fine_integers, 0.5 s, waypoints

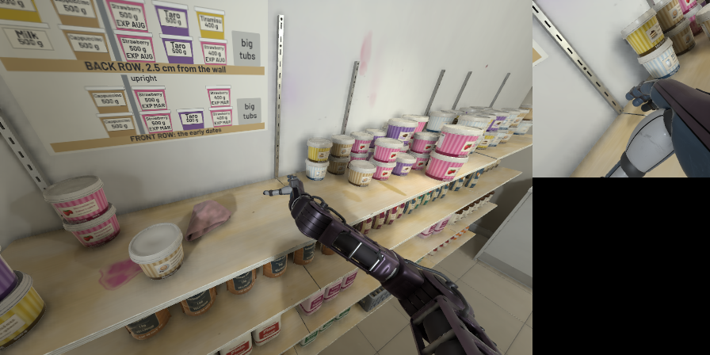R 612 -148 1402, 78 59 -21, 61 -79 1, 81, tips 13 -20 99, 18 98 99, 4 99 100, -11 99 97, -23 96 79. Base. Head -11 28. Camera 141 -20 1687, 87 -17 -47, -19 -98 0
61175,-14845,140187,-20570,-7050,-16715,8060,1287,-1951,9868,1810,9795,9862,359,9899,9964,-1057,9916,9652,-2330,9580,7937,0,0,0,-1913,4884

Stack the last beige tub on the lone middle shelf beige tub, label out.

55624,-1590,137466,-18996,-8953,-15430,8060,1281,-1941,9773,1804,9799,9858,361,9903,9958,-1050,9920,9647,-2332,9583,7933,-42,37,1,-1886,4875
